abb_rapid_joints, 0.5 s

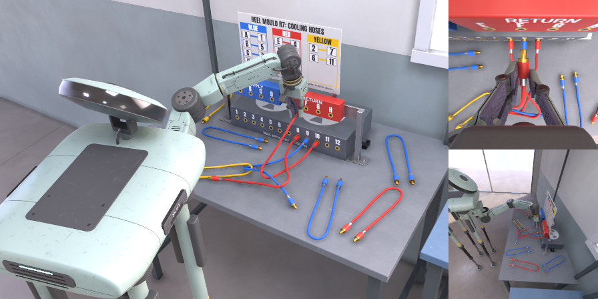R joints -11 110 82 71 -98 -96 -45, 800 -277 221, 21 -5 -98, -29 -96 -1, 16. Torso joints 615. Base. Camera -673 -621 1210, 73 32 -60, 33 -94 -11
MoveAbsJ [-11.2,110.4,81.7,70.6,-97.8,-95.9,-44.5], vmax, fine, tool0;
g_MoveTo 16.3;
Set_torso [615.1];
Set_base [0.0,0.0,0.0];

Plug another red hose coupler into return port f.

MoveAbsJ [-10.4,108.7,82.7,69.0,-96.4,-94.1,-43.7], vmax, fine, tool0;
g_MoveTo 0.0;
Set_base [0.0,0.0,0.1];
